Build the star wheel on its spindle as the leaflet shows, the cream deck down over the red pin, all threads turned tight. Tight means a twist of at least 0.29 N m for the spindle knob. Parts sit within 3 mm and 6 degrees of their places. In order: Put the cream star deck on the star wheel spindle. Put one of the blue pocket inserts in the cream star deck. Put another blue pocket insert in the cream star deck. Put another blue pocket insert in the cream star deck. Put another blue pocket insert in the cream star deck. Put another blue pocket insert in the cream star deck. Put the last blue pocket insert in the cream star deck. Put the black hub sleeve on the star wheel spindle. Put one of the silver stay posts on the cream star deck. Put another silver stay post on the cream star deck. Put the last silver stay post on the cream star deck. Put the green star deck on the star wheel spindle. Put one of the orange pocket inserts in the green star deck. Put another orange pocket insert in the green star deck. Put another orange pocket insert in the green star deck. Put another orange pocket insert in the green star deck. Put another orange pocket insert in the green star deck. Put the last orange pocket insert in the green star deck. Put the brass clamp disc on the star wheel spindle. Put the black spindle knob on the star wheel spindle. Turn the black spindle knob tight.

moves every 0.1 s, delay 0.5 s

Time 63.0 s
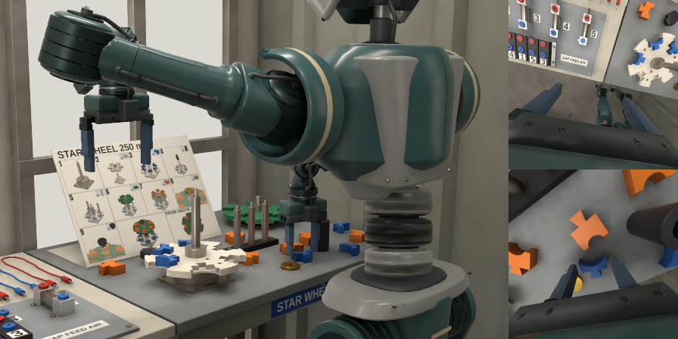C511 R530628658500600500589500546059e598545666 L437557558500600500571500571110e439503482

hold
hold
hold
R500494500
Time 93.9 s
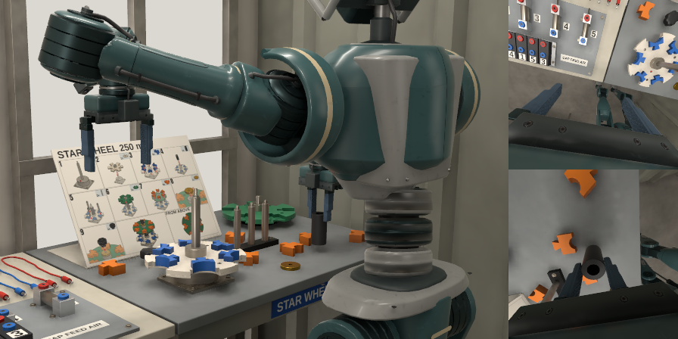C511 R540608676500600500570500429039e612535665 L438557558500600500571500571110e439502482

R456465465
R456467465
R455467465
R455467464
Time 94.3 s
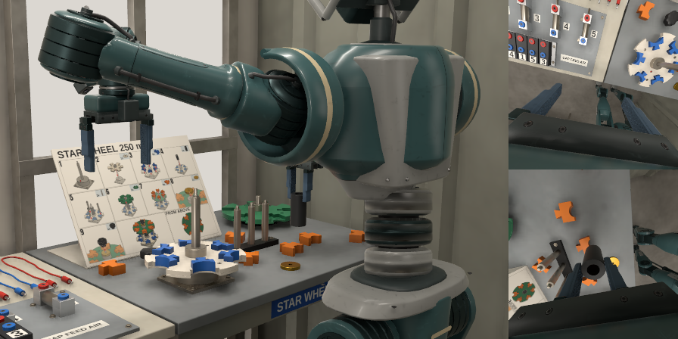C511 R523592663500600500570500429039e598532669 L437557558500600500571500571110e439502482

R455467464
R455469464e447482482
R455470464e450479478
R455473463
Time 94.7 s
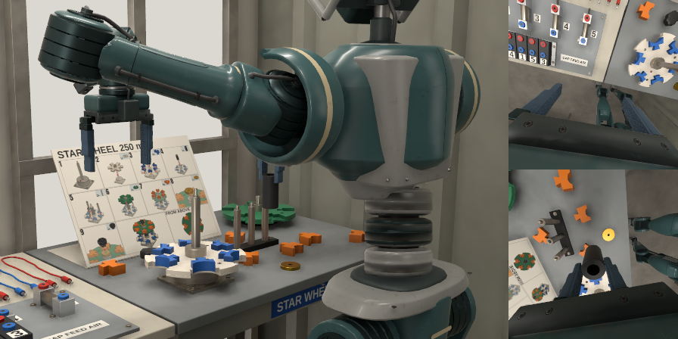C511 R505578648500600500571500429039e576527668 L437557558500600500571500571110e439502482

R456478464
R462486469
R470496476
R481503486
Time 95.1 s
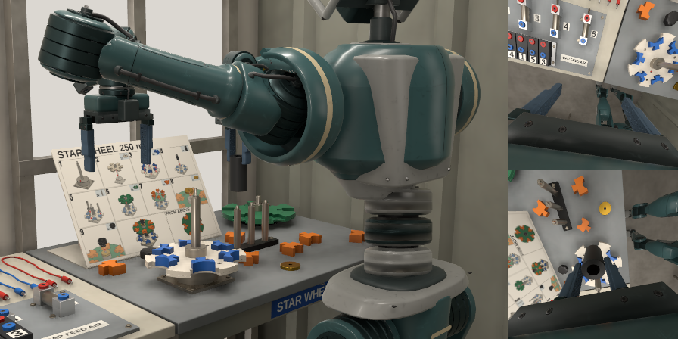C511 R488566635500600500571500429039e559522663 L437557558500600500571500571110e439502482

R491506494
R497504499
hold
R500500500500499500500
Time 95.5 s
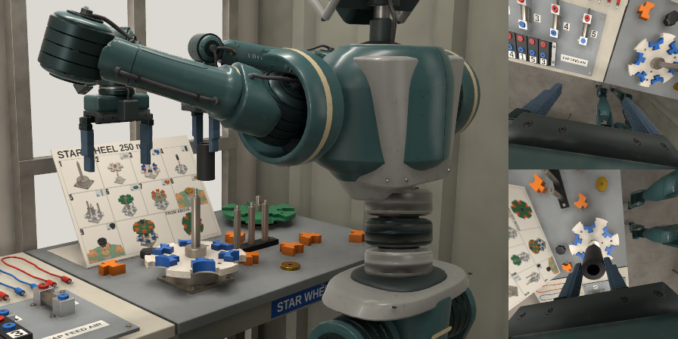C511 R470559619500600500571500429039e538515649 L437557558500600500571500571110e439503482

hold
hold
hold
hold
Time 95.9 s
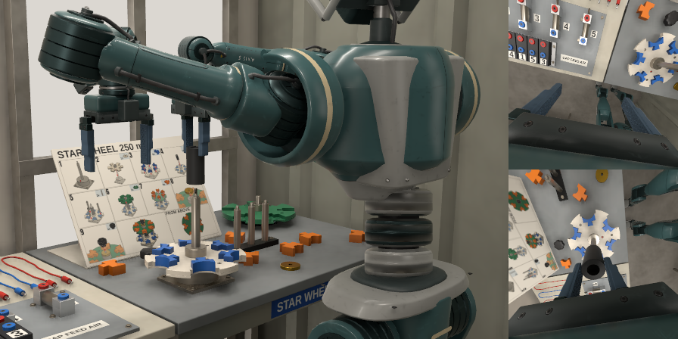C511 R468560618500600500571500429039e535516647 L437557558500600500571500571110e439503482

hold
R501500500
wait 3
R500502500
R500505500
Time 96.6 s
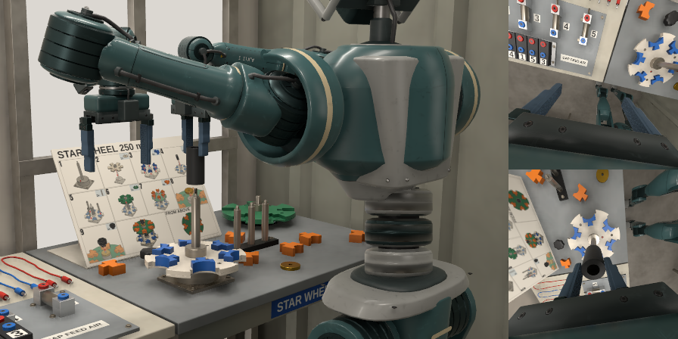C511 R468560618500600500571500430039e536516647 L437557558500600500571500571110e439503482

R500510500
R499513500
R500515500
R500516500
R500520500
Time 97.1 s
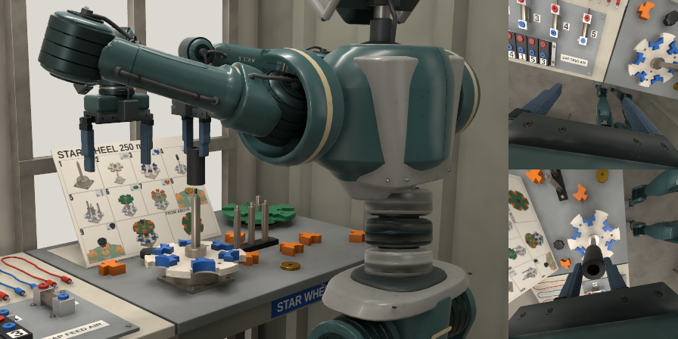C511 R468561618500600500571500430039e536517647 L437557558500600500571500571110e439503482

R500526500
R500533500
R500539500
R500540500
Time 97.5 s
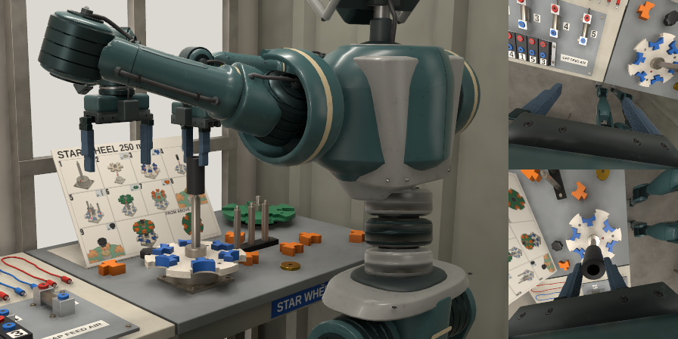C511 R468566618500600500571500430039e536519647 L437557558500600500571500571110e439503482

R500539500
R500531500
R500522499
R500513499
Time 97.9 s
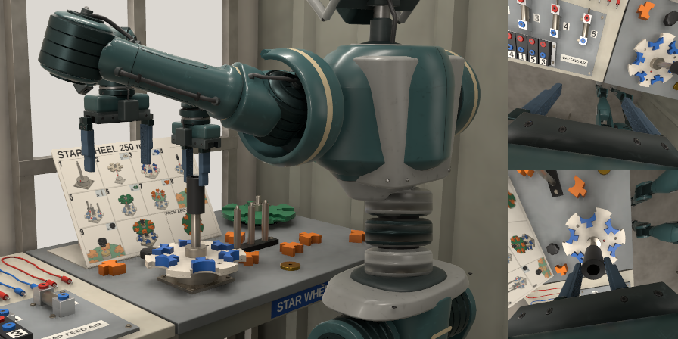C511 R468581618500600500571500430039e536527648 L437557558500600500571500571110e439503482

R500507500
R500503500
hold
hold
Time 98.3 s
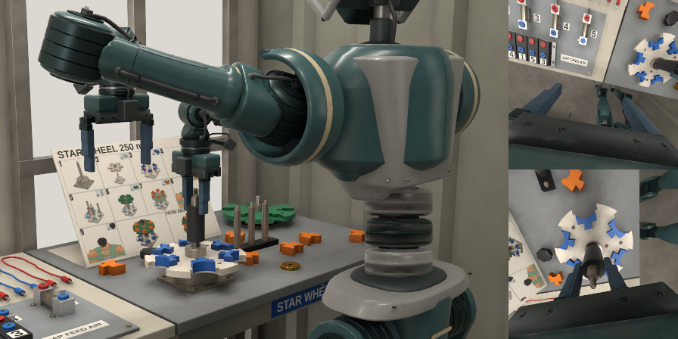C511 R468594618500600500571500430039e536533647 L437557558500600500571500571110e439503482

R500500500
hold
hold
hold
R500500500500500500511
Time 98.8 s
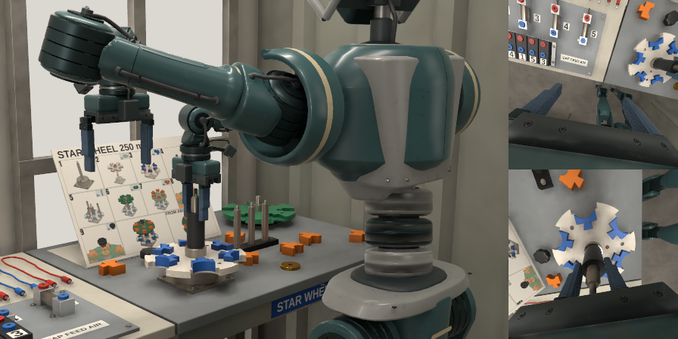C511 R468596618500600500571500430039e536534647 L437557558500600500571500571110e439503482

hold
hold
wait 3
R500495500
R500489500
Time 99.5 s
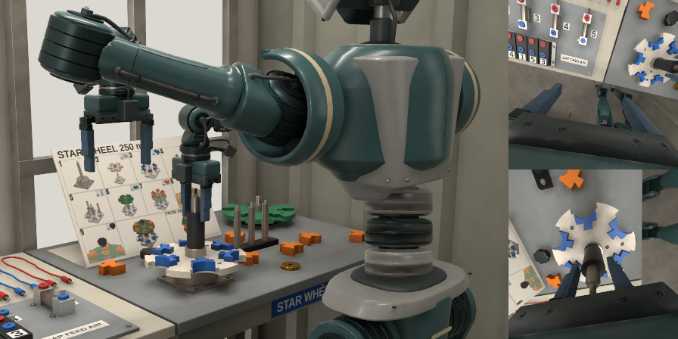C511 R468596618500600500571500430050e536534647 L437557558500600500571500571110e439503482

R500478500
R500470501
R502464506500499500500
R505464512500497500480
R511473524500493500500
R516485536500490500500
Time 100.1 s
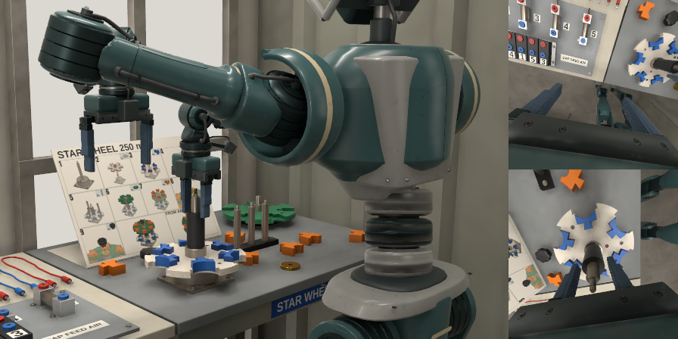C511 R468591618500600500571500430050e536532648 L437557558500600500571500571110e439503482

R520499547500487500500
R522509553499485500500
R524516556500484499500
R524518556500484499500
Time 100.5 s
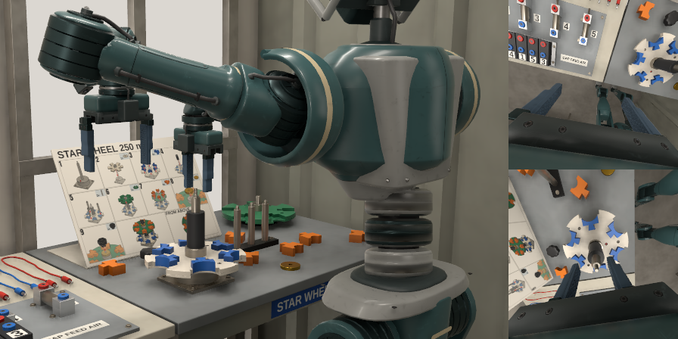C511 R470578623500600500575501433040e539525651 L437557558500600500571500571110e439503482

R523521553500485500500
R521523550500486500500
R518523542501488500500
R513522532501491500500
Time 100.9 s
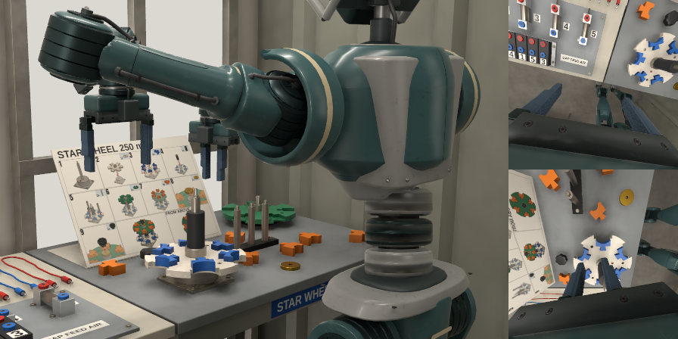C511 R479580644500600500586500450030e552526660 L437557558500600500571500571110e439503482

R508517519500494500500
R504512509500497500500
hold
hold
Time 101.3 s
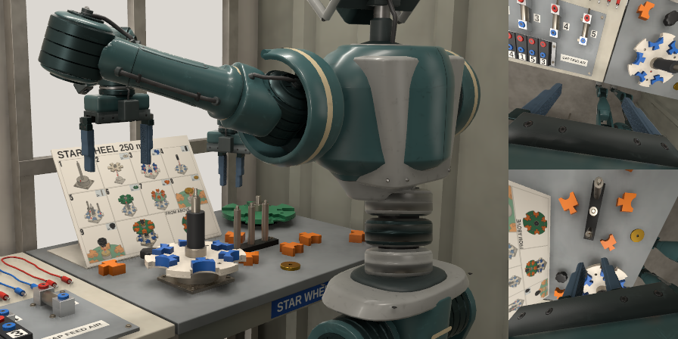C511 R488589665500600500595500468030e562530664 L437557558500600500571500571110e439503482

hold
hold
R500505501
R500511502
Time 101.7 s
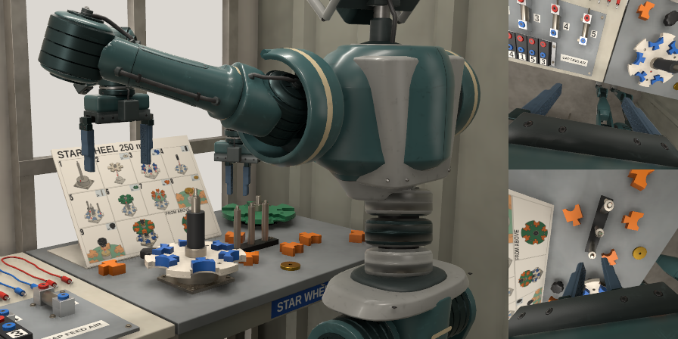C511 R490594670500600500596500474030e564533665 L437557558500600500571500571110e439503482

R500519502
R500524502
R500526501
R500524501
R500517500
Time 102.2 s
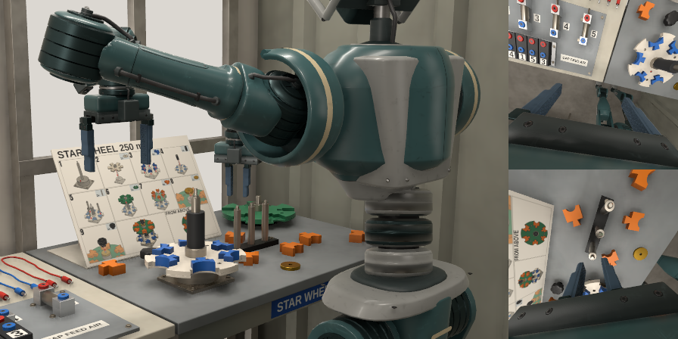C511 R490596670500600500596500473030e564534665 L437557558500600500571500571110e439503482

R501511500
R500505500
hold
R500500500
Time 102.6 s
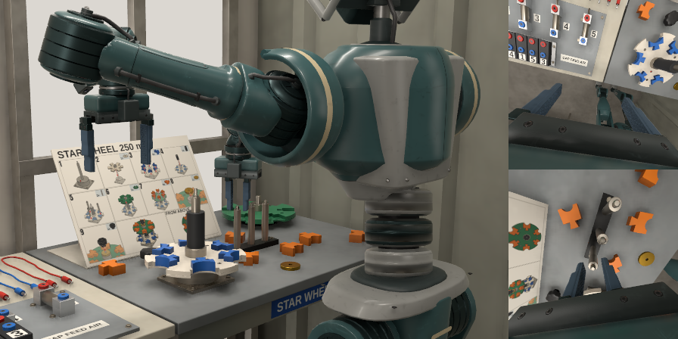C511 R490606671500600500596500473030e563538663 L437557558500600500571500571110e439503482

R500500500500500500478
hold
hold
hold
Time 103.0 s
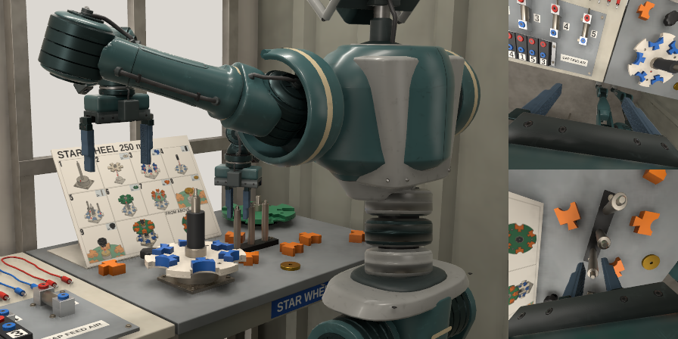C511 R490609671500600500596500473030e563540663 L437557558500600500571500571110e439503482

hold
hold
hold
hold
R500494500
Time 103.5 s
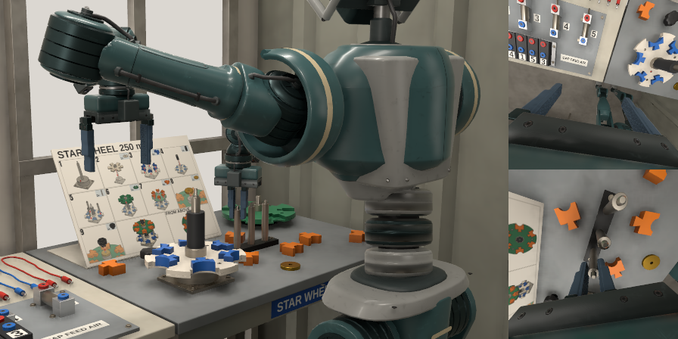C511 R490609671500600500596500473017e563540663 L437557558500600500571500571110e439503482

R499486498
R496475492
R491468482
R483467467
R477470455
R473477446500499500500
R472485445
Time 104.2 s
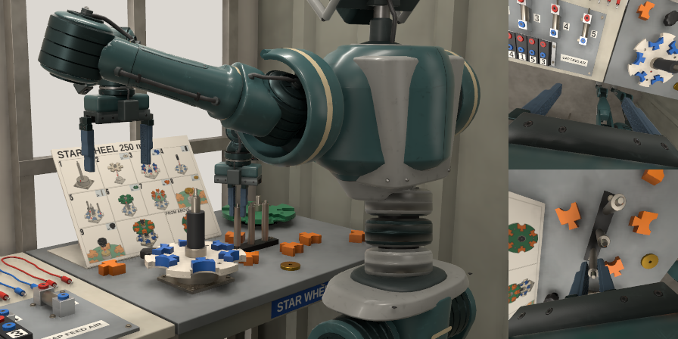C511 R490607671500600500596500473017e563539663 L437557558500600500571500571110e439503482

R476496453
R482505465
R491510481
R496510492
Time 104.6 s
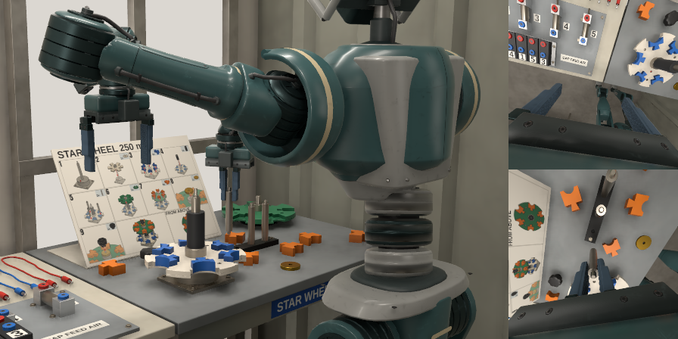C511 R482593656500600500596500473017e555532661 L437557558500600500571500571110e439503482

R499506499500499500500
R500503500
R500501500500500500500
hold
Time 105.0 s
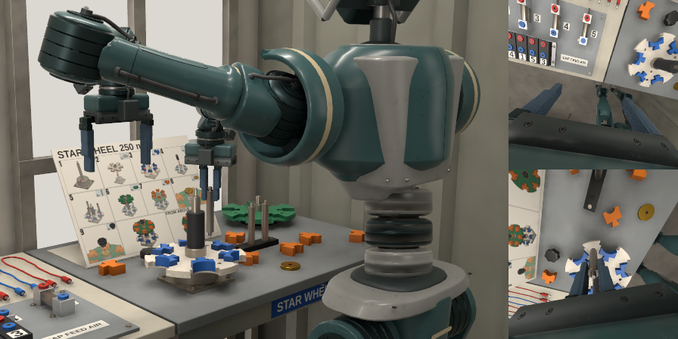C511 R473592638500600500597500474017e545533655 L437557558500600500571500571110e439503482

hold
R500501501
R501502501
R501503501
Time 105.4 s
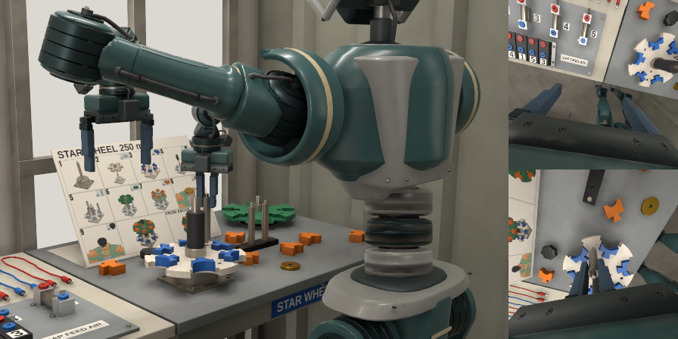C511 R473594637500600500597500475017e545534655 L437557558500600500571500571110e439503482

R500503500
R500504500
R500505500
R500506500
